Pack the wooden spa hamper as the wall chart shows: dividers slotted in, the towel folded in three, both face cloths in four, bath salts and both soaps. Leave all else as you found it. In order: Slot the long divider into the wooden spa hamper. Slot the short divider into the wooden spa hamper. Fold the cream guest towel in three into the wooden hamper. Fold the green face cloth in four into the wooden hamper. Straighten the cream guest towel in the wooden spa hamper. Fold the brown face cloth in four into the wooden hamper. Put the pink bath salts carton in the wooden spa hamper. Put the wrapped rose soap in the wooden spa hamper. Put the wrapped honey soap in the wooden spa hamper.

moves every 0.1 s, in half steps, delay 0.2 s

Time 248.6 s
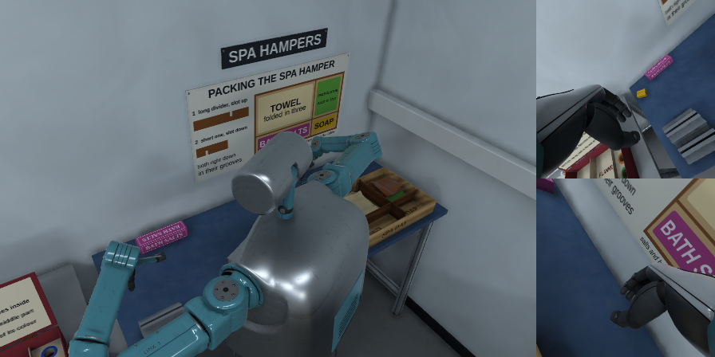C537 R533763610501600500418501557035t515522624i521572625m504572625e587681544 L408712420501600500559500420030t515476624i521431625m504431625e424678328

hold
hold
hold
Rt500496501i500506502m500495497
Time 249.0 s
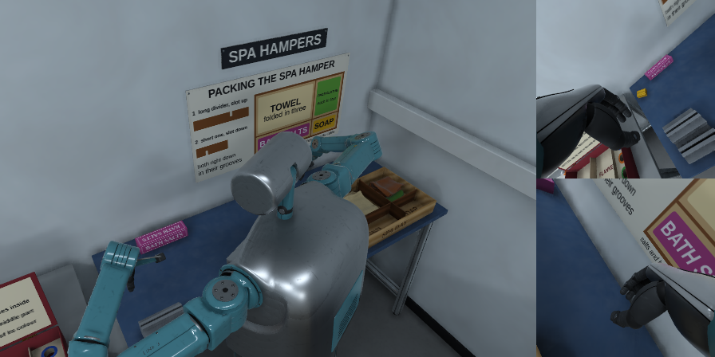C537 R533763610501600500418501557035t515522624i521572625m504572625e586681544 L408712420501600500559500420030t515476624i521431625m504431625e423678328

Rt500485502i498516502m501482486
Rt500476501i495527500m502472466
Rt501475498i495526497m502480462
Rt500480496m501491467
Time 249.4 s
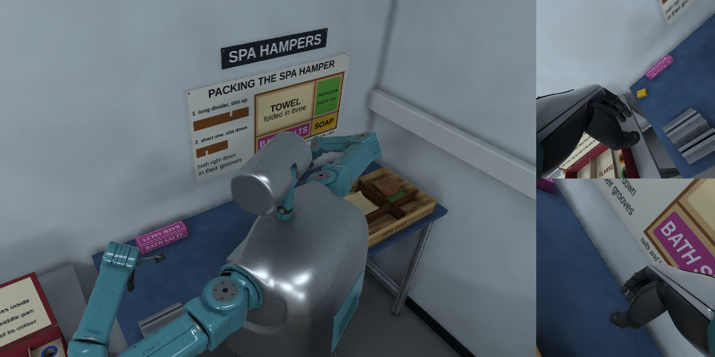C537 R533763610501600500418501557044t515512626i520584627m505558615e586681544 L408712420501600500559500420030t515476624i521431625m504431625e423678328

Rm501498485
Rm500499494
Rt500498500m500500497
hold
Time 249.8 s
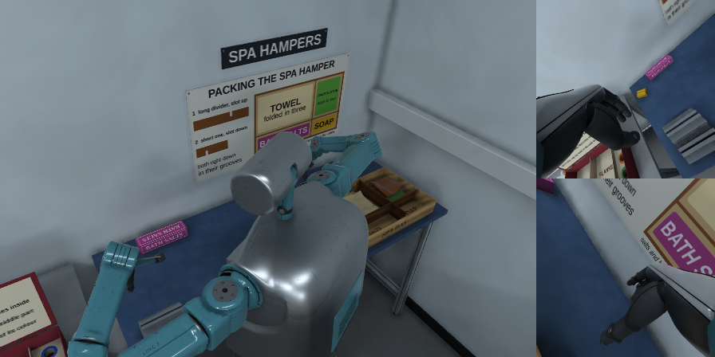C537 R533763610501600500418501557070t515489623i516605624m506543577e586681544 L408712420501600500559500420030t515476624i521431625m504431625e423678328

hold
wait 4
R489500494t500510501i499495501
R472500486498502502500t500515501i499490501
R447500472495506503500t500508501i500488501
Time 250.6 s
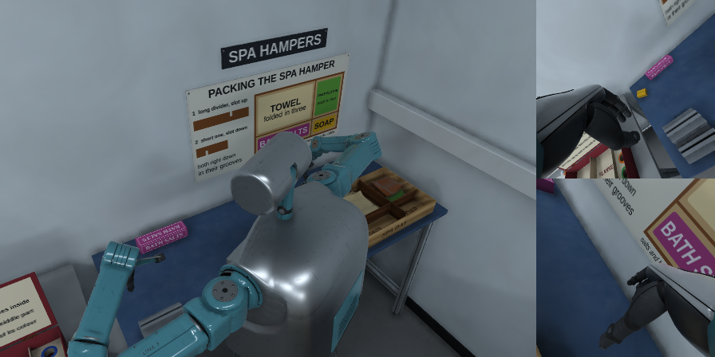C537 R533763610501600500418501557071t515488623i516605624m506543575e586681544 L408712420501600500559500420030t515476624i521431625m504431625e423678328

R425498459493508505500t500506500
R402498448493508507500t500505500i501500500m500500499
R389498442491510509500t500512500i500496501m500500497
R385498439491510509500t500502500i500498500m500500499
